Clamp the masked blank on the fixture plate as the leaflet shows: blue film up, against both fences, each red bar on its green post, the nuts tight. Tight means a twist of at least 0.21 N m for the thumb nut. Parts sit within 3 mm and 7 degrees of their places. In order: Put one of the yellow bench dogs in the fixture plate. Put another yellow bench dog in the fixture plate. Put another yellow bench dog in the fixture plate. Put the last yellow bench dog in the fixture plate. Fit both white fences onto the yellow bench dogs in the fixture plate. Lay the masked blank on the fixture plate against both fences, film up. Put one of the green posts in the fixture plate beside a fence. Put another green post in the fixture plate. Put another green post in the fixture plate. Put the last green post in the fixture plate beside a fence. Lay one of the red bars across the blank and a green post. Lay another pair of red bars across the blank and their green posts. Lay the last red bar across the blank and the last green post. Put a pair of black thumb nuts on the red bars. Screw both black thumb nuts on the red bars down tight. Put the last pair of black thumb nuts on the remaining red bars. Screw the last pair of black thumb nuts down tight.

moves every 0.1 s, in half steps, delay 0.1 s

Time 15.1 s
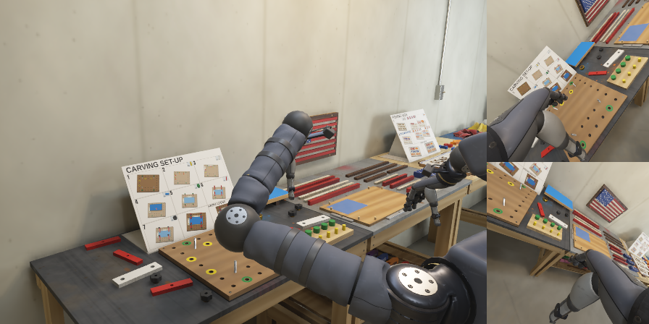C515 R629618531500600500465500594096t515488623i521606624m504606625r487607622l472604602e714598512 L525594519500600500536500407096t515512623i521394624m504394625r487393622l472396602e495586438

hold
R500496500 L500496500
R500490500e500490500 L500490500e500490500
R500478500e500478500 L500478500e500478500
R500468498e500468500 L500468498e500468500
R500460498e500462500 L500460498e500462500
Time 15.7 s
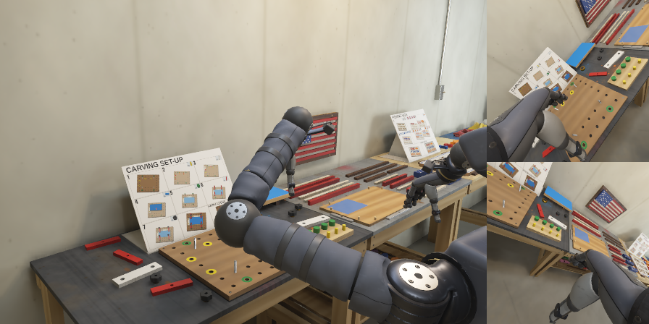C515 R629615531500600500465500594096t515488623i521606624m504606625r487607622l472604602e714596512 L524591519500600500536500407096t515512623i521394624m504394625r487393622l472396602e495584438

R500452500e498458500 L500452500e502456502
R500454500e498458500 L500452500e502458502
R500460500e500462500 L500460500e500462502
R500458500e500460500 L500460500e500460500
R500460500e500460500 L500460500e500460500
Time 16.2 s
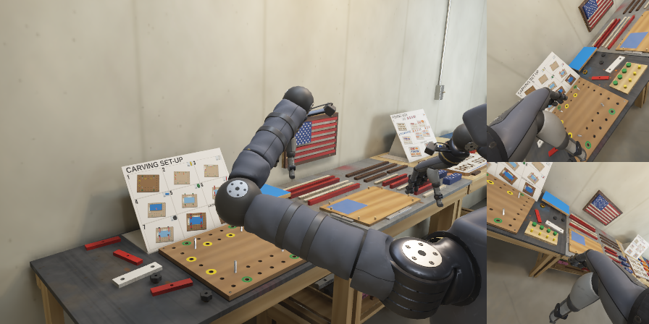C515 R629603531500600500465500594096t515488623i521606624m504606625r487607622l472604602e714585512 L524579519500600500536500407096t515512623i521394624m504394625r487393622l472396602e495573438

R500464500e500462500 L502462498e500462500
R500462500e500462500 L502462500e500462500
R500462500e500462500 L500462500e500462500
R500462500e500462500 L500462500e500462500
R500462498e500462500 L500464500e498462498
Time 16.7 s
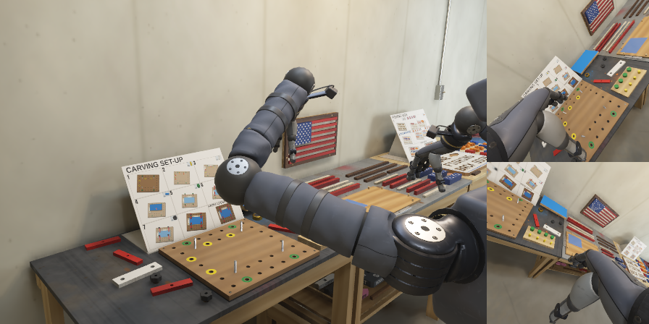C515 R629592531500600500465500594096t515488623i521606624m504606625r487607622l472604602e714574512 L525568519500600500535500407096t515512623i521394624m504394625r487393622l472396602e496562438

R500460498e500460500 L500462500e498460498
R500456500e500456500 L500456498e500456500
R500456500e500456500 L500454498e500456500
R500458500e502458500 L500456500e500458500
R500458500e500458500 L500458500e500458500
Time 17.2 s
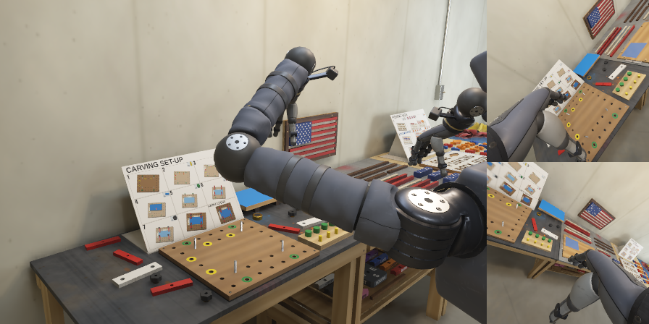C515 R629581531500600500465500594096t515488623i521606624m504606625r487607622l472604602e714563512 L525556519500600500536500407096t515512623i521394624m504394625r487393622l472396602e495551438

R502458500e500458500 L500458500e500458500
R500456500e500458500 L500458500e500456500
R500458500e500458500 L500458500e500458500
R500458500e500458500 L500458500e500458500
R500464500e502460498 L500464500e498462498
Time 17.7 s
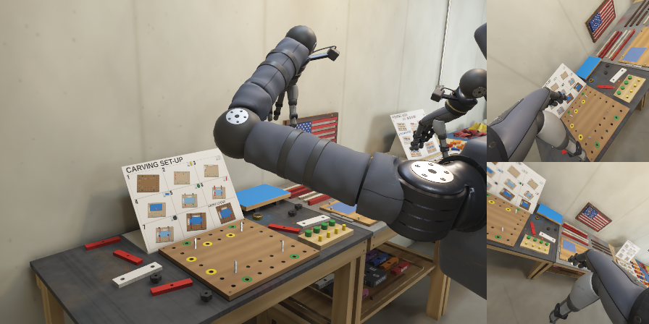C515 R629569531500600500465500593096t515488623i521606624m504606625r487607622l472604602e714551512 L524545519500600500536500407096t515512623i521394624m504394625r487393622l472396602e495539438

R500474500e504466498 L500474500e496468496
R500486498e502480498 L500484500e498478498
R500494498 L500494500e500492500
hold
hold
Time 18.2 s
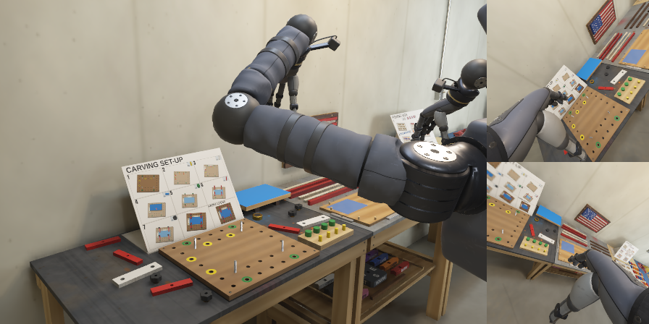C515 R629564531500600500465500594096t515488623i521606624m504606625r487607622l472604602e714544512 L525540519500600500536500407096t515512623i521394624m504394625r487393622l472396602e495532438

hold
hold
B501500502
B508500511
B518500527
R494502506 L492502504 B529501544
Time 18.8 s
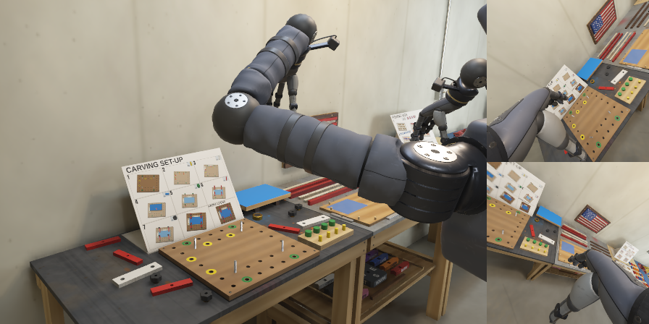C515 R628564532500600500463500593096t515488623i521606624m504606625r487607622l472604602e712544514 L523540519500600500537500407096t515512623i521394624m504394625r487393622l472396602e494532437

L488506507 B537502556
R488504507 B543502564
B545503566
L500498496 B544503566
B540502558
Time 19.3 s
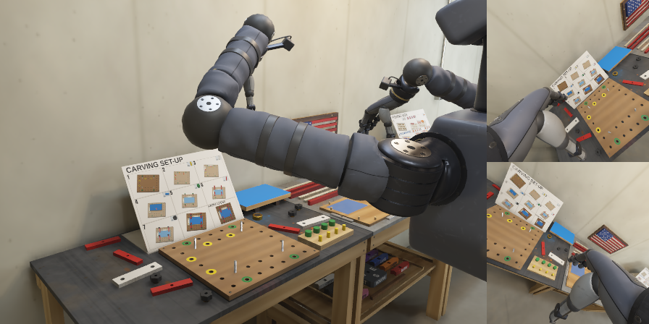C515 R591565548500600500445500583096t515488623i521606624m504606625r487607622l472604602e678544548 L491540513500600500555500417096t515512623i521394624m504394625r487393622l472396602e481532427

B533502547
B523501534
B512501517
R510496495 L510496499 B509500504
B517500500
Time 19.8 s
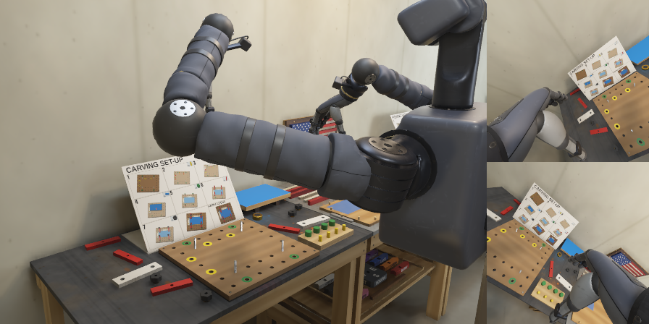C515 R562565555501600500432501574096t515488623i521606624m504606625r487607622l472604602e648544569 L469541505501600500568499426096t515512623i521394624m504394625r487393622l472396602e473532417

B531500499
B539500499
B538500499
R492504506 B528500500
B514500499
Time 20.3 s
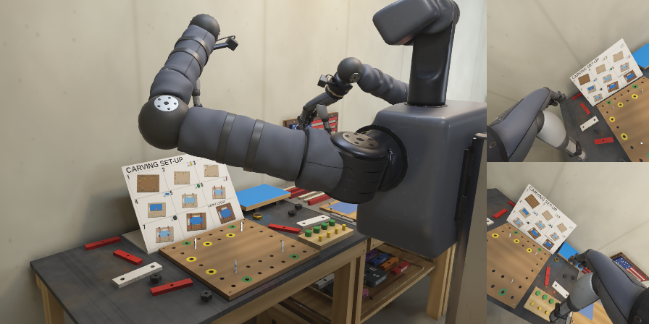C515 R551565567500600500432500574096t515488623i521606624m504606625r487607622l472604602e638544580 L458541517500600500568499427096t515512623i521394624m504394625r487393622l472396602e462532429

B511500494
B522500486
L515490485 B536500478
R489506515 B547499471
L472524537 B554499467
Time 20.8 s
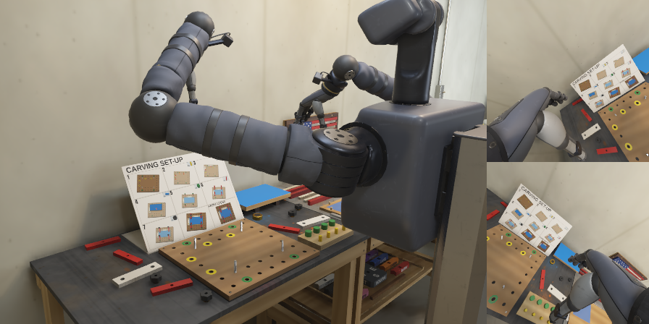C515 R552562573499600502435498576096t515488623i521606624m504606625r487607622l472604602e635544588 L457537526499600502565502424096t515512623i521394624m504394625r487393622l472396602e453532443

B554499468
B548499472
B536499477
B522500487
L520488465
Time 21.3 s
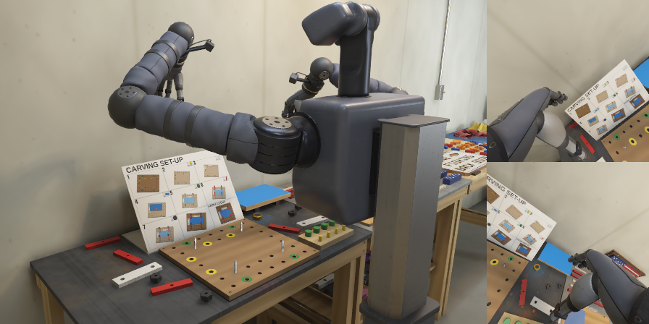C515 R543565603501600499443502582096t515488623i521606624m504606625r487607622l472604602e634543602 L444542567501600499557498418096t515512623i521394624m504394625r487393622l472396602e437532478

hold
hold
hold
hold
hold
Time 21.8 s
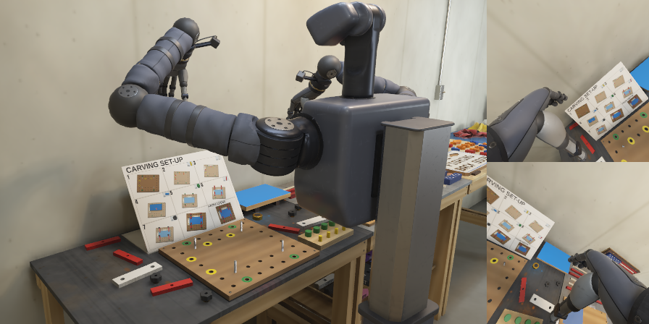C515 R548562599499600502444498583096t515488623i521606624m504606625r487607622l472604602e634543603 L449538563499600501556502417096t515512623i521394624m504394625r487393622l472396602e436532480

hold
hold
hold
hold
R506498494 L506496494
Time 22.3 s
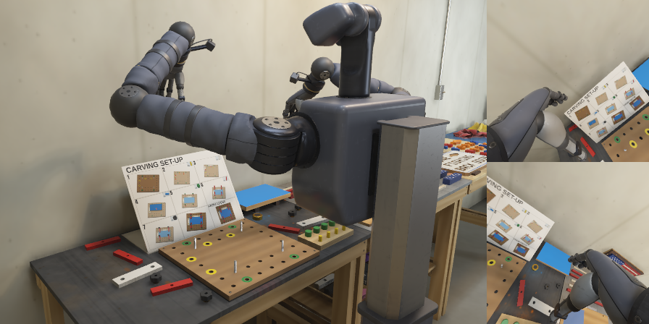C515 R545565604500600499444501583096t515488623i521606624m504606625r487607622l472604602e632544604 L445541569500600499556499417096t515512623i521394624m504394625r487393622l472396602e436532482

R496504508 Li501500500r500505501
Lm501500500r500528499l501515506
Li502500500m502500500r501560477l505546502
R502498494500500500500 Lr502558452l507563477
L504496492500500500500r505532448l506546454
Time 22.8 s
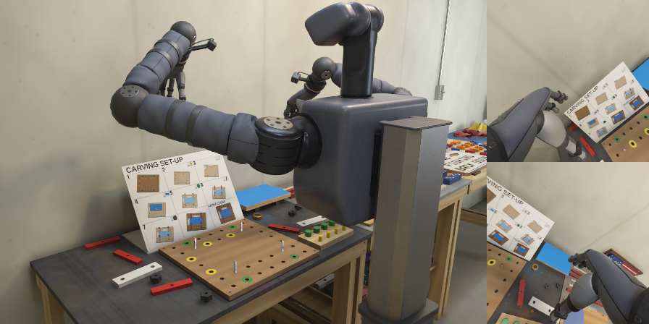C515 R545565604500600500444500583096t515488623i521606624m504606625r487607622l472604602e632544604 L446541569500600500556500417096t515512623i522394624m505394625r487413622l473406607e436532481

R502498498 L502498498r502507469l503516460
Lr500500490l501501482
Lr500500498l500498495
Lr500500499l501500496
Ri501500500r500495501 Ll500499497
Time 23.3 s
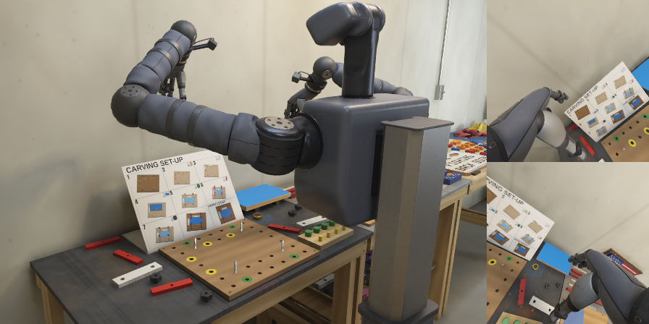C515 R545565604500600500444500583096t515488623i521606624m504606625r487607622l472604602e632544604 L446540568500600499556499417096t515512623i523394624m506394625r490460567l478461563e436532482

Rm501500500r500472499l501485506
Ri502500500m502500500r501440477l505454502 Ll500500499
Rr502442452l507437477
Rr505468448l506454454
Rr502494469l504483458
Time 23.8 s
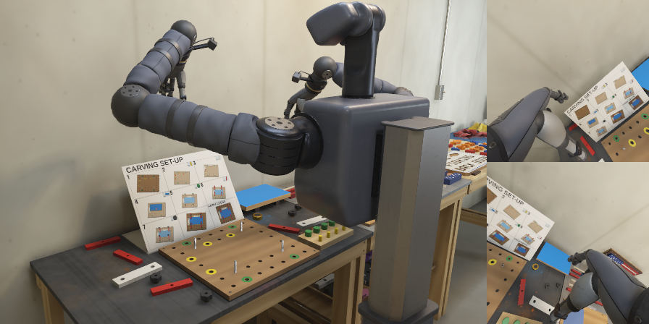C515 R545564603500600500444500583096t515488623i523605624m506606625r489547598l475556603e632544604 L446540568500600500556499417096t515512623i523394624m506394625r490460567l478461560e436532482

Rr500500490l501500481
Rr500500498l500502495
R504504498500498500500t500506501i500490501m500493500r500500499l501501497 L498504496t500494501i501510501m500507500
R508518496500494500500t500512501i500485501m500488500r500500499 L491518486t500488501i501515501m500512500
R516532493500490500500t500513501i501487500m500488500 L485536475500502500500t500487501i500513500m500512500
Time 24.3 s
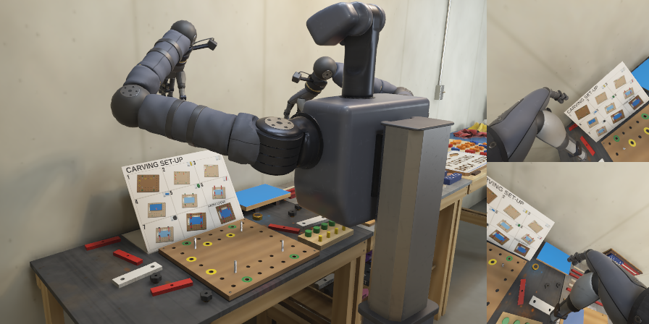C515 R546565603500600500444500583096t515489623i523603625m506605625r490540567l479539561e633544604 L446541567500600500556499417096t515511623i523397625m506396625r490460567l478461559e436532481

R523544489500484500500t500513500i501489500m500488500 L478552463t500487500i500511500m500512500
R527556487500478500500t500512500i500488500m500488500 L474566453500504500500t500488500i500511500m500512500
R533570488500476500500t500513500i500487500m500488500 L469576446t500488500i500505500m500512500
R539580488500472500500t500512500i500488500m500488500 L465582442500504500500t500495500i500505500m500505500
R541584488500470500500t500511500i500488500m500488500 L463584440500504500500t500496500m500504500
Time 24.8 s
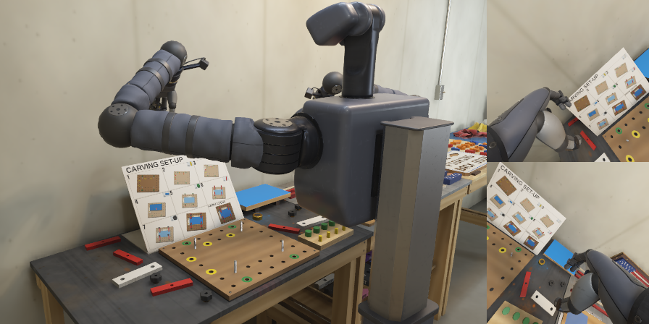C515 R552578601501600500431500572057t515510624i524580625m506584625r490540566l479539559e646551598 L440556557500600500554500416058t515490624i524418625m506416625r490460567l478461559e432542466

R543582486500472500500t500510500i500488500m500488500 L465586440500504500500t500496500i500504500r500500499
R545580484500472502500t500509500i500495500m501488500 L465586440500504500500t500499500i500501500
R545580484498472502500t500509500i500496500m501495500 L463584440500504500500
R545580482500472500500t500503500m500496500 L463584442500504500500t500501500
R545580478500472500500i500499500m500499500 L465586442
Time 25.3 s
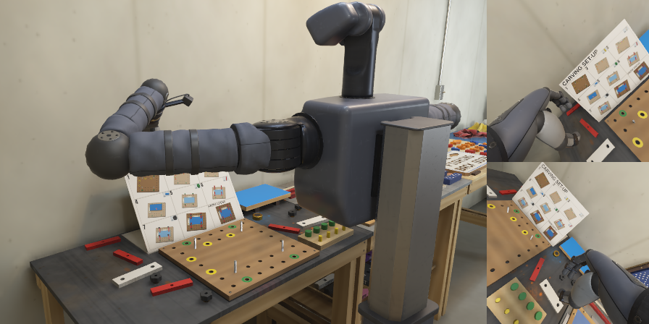C515 R564601597500600500414500551026t515526624i524566625m507566625r490540566l479539559e666554584 L430579541500600500551500414051t515486624i524421625m506420625r490460566l478461559e434551442

R543580476500472500500t500503499i500497499m500496499r500500499 L465588444500504500500
R541578474500474500500t500502500i500499500m500499500 L465590446
R539580472500474500500t500503500i500499500m500499500 L467592446500504500500
R535580470498474500500t500500501i500501500m500501500 L469592448
R531580470498474500500i500501500 L472594453500504500500
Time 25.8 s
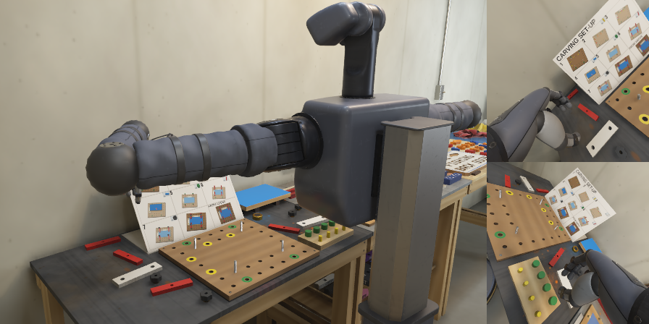C515 R575623590501600500404500527020t515529624i524564625m506564625r490540566l479539559e674552574 L420604525500600500547500412051t515486624i524420625m506420625r490460566l478461559e441552424

R525578475500476500500 L476594459
R517570479500478500500 L478586469500502500500
R511558485500482500500t500500499 L487574479500502500500
R506544492500488500500 L493556490500502500500
R502528496500492500500 L498536496502502500500
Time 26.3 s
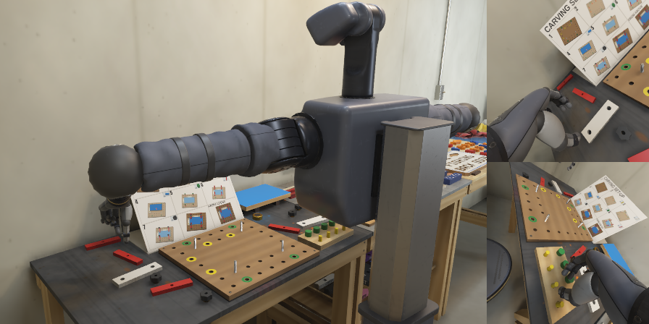C515 R581643583500600500400500505021t515529625i524565625m507565625r490540566l479539559e673554575 L414628515500600499545499411051t515486624i524420625m506420625r490460566l478461559e443552420

R502514500 L500518498
R500504500500498500500 L500506500
hold
hold
hold
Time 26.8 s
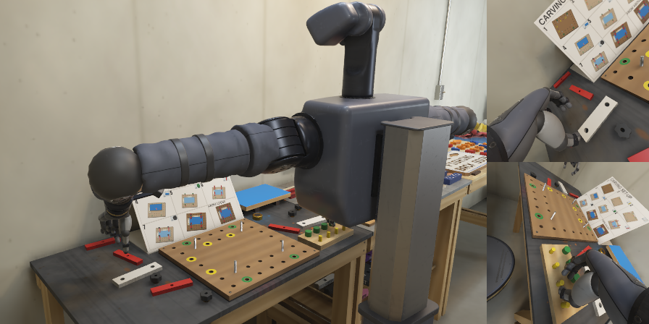C515 R582647583500600500400500501021t515529624i524565625m507565625r490540566l479539559e672556576 L414633515500600500544500410051t515486624i524420625m506420625r490460566l478461559e443553421

hold
hold
R500500502
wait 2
R500508500
R498516500
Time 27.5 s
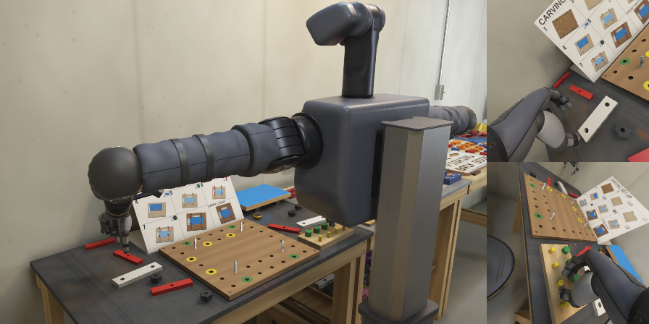C515 R581647583500600500400500501021t515529624i524565625m507565625r490540566l479539559e672556576 L414633515500600500544500410051t515486624i524420625m506420625r490460566l478461559e443553421

R498522500
R500522500t500503500i500496500m500496500
R500518500t500504500i500495500
R500510500i500495500m500495500
R500504500t500503500i500495500m500495500
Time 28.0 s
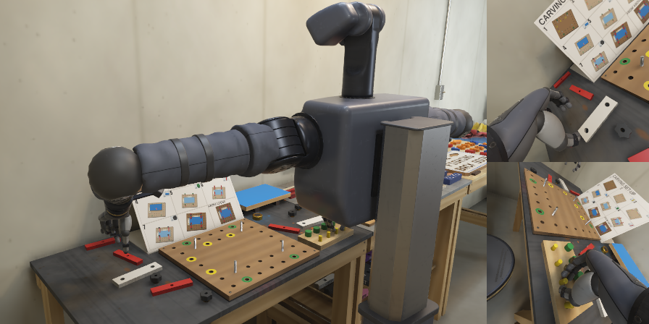C515 R581652583500600500400500501015t515532624i524561625m507561625r490540566l479539559e671559578 L414633515500600500544500410051t515486624i524420625m506420625r490460566l478461559e443553421

Rt500503500i500495500m500495500
Rt500503500i500495500m500495500
Rt500503500i500495500m500495500
Rt500499500i500496500m500499500
Rt500504499i499498499m500499499
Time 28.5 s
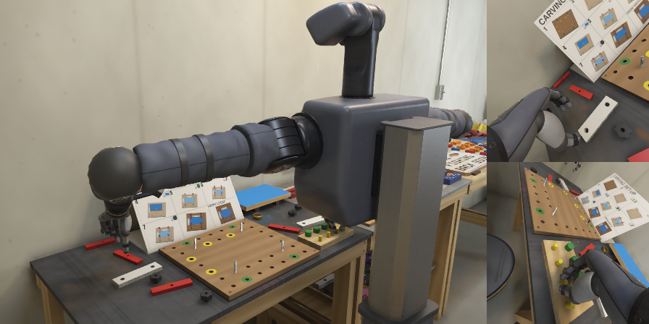C515 R581653583500600500400500501006t515534624i524554626m507555626r490540566l479539559e670560578 L414633515500600500544500410051t515486624i524420625m506420625r490460566l478461559e443553421

Rt501508497i499498498m499498498r500500497l500500497
Rt501507498i499499499
Ri499498499m500497499r500500497
Rt500504499i499496499r500500497l500500498
Rr500501498
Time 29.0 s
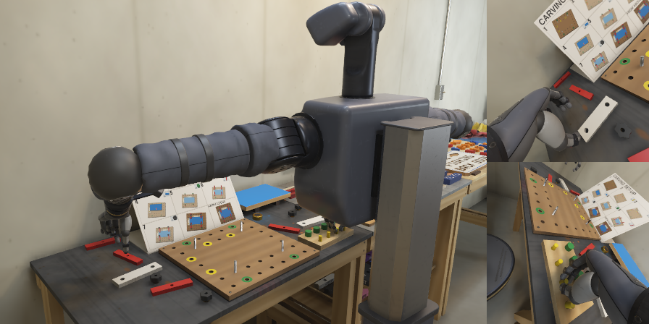C515 R581653583500600500400500501005t516536624i524555626m506555625r490540562l479539556e670560578 L414633515500600500544500410051t515486624i524420625m506420625r490460566l478461559e443553421

R500494500l500501498
R500486500
R500478500i499497499r499501499
R500472500
R496468500
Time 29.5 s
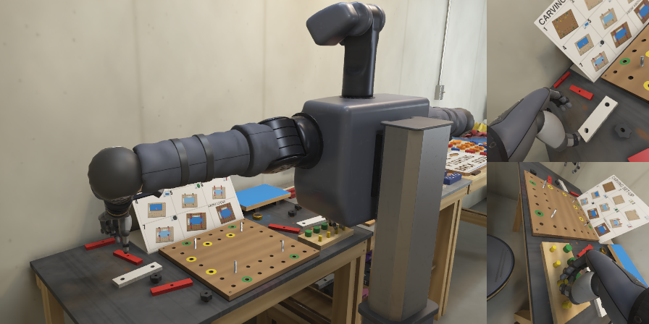C515 R581650583500600500400500501005t516535624i524554626m507555625r490541560l479540554e671558577 L414633515500600500544500410051t515486624i524420625m506420625r490460566l478461559e443553421

R486464499
R460468498
R430474498e462528540
R406484499e441544557
R394490499
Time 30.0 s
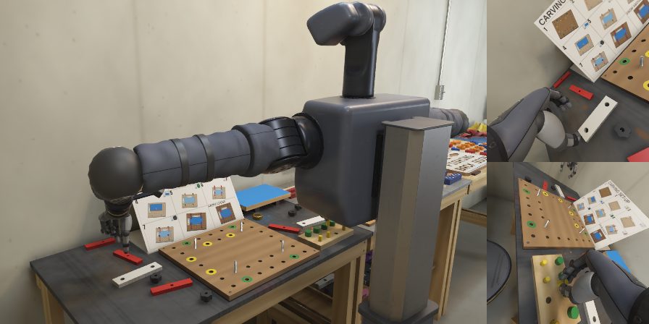C515 R570641583500600500400500501005t516535624i524554626m507555625r490541560l478541554e668559580 L414633515500600500544500410051t515486624i524420625m506420625r490460566l478461559e443553421

R390498496
R390498496
R392500496t499505499
R392500498t499506499r500501499
R390498498l500500499
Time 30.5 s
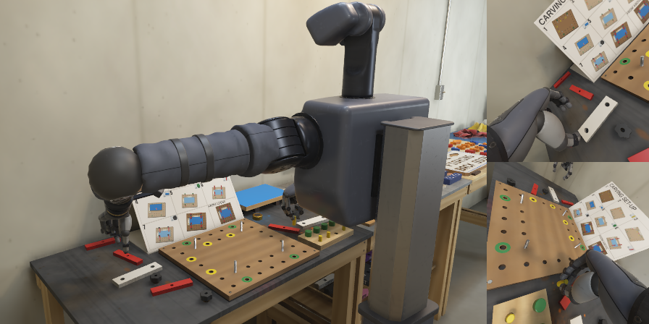C515 R540641582501600500400501501005t515535624i524554626m507555625r490541560l478541554e644575595 L414633515500600500544500410051t515486624i524420625m506420625r490460566l478461559e443553421

R390498496t500507498m499496498r500501498e395528525
R390500496i499496499
R392500498l500501499
R392502498
R394506495
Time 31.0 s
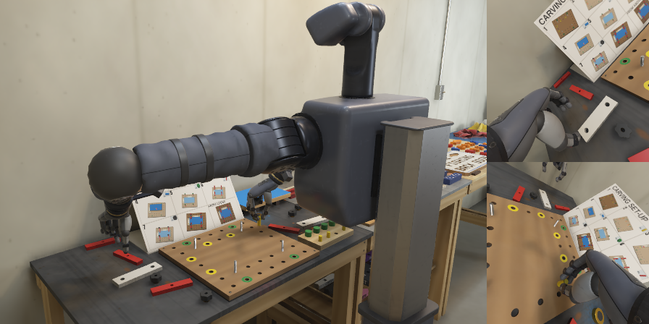C515 R510641581501600500400501501004t515536624i524554626m506555625r490542558l478541553e614583601 L414633515500600500544500410051t515486624i524420625m506420625r490460566l478461559e443553421

R404512495
R422520498
R450526501
R476528501
R494520500e494504496
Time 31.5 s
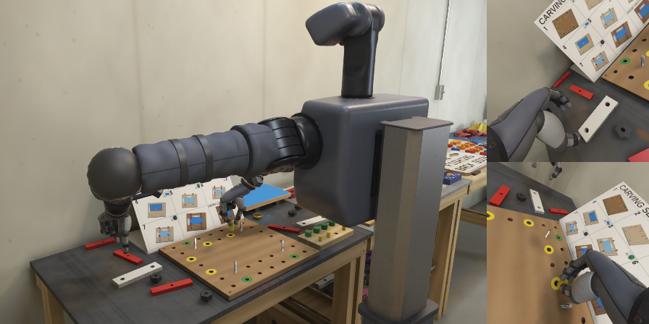C515 R489645580501600500400501501004t515536624i524554626m506555625r490542558l478542552e591587597 L414633515500600500544500410051t515486624i524420625m506420625r490460566l478461559e443553421

R500510500
hold
R500502500500500502500
hold
R502500500
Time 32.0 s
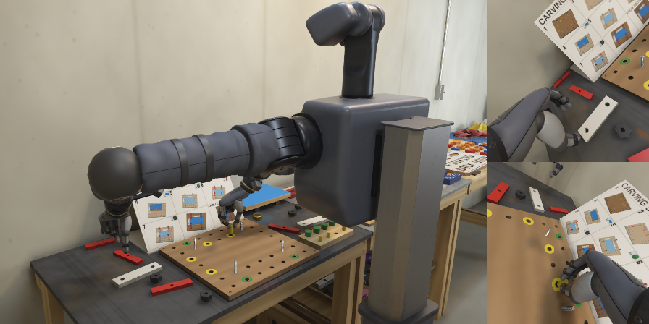C515 R488648580500600500400500501004t515536624i524554626m506555625r490542558l478542552e590588597 L414633515500600500544500410051t515486624i524420625m506420625r490460566l478461559e443553421

hold
hold
R498500500498500496500
R496502500494500494500
R498506500
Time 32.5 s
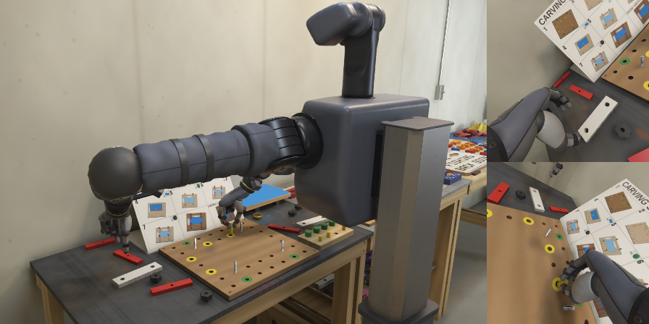C515 R488648580501600499400501501004t515536624i524554626m506555625r490542558l478542552e590588597 L414633515500600500544500410051t515486624i524420625m506420625r490460566l478461559e443553421

R500510502
R502514502
R502516500
R500516500
R500514500
